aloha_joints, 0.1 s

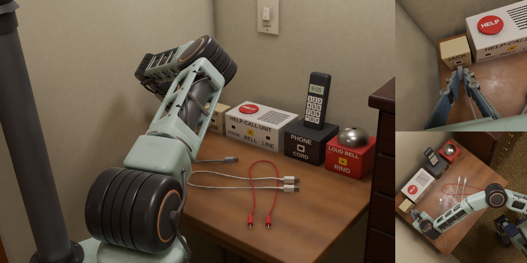R joints -40 73 56 65 79 -63 91, 452 646 62, 59 23 -77, 36 -93 0, 14. Torso joints 329. Camera -122 -553 707, 37 81 -46, 89 -45 -7
[-0.701, 1.282, 0.984, 1.128, 1.372, -1.101, 1.580, 0.10, 0.329]

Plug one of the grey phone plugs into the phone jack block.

[-0.705, 1.293, 0.984, 1.092, 1.377, -1.093, 1.552, 0.06, 0.329]
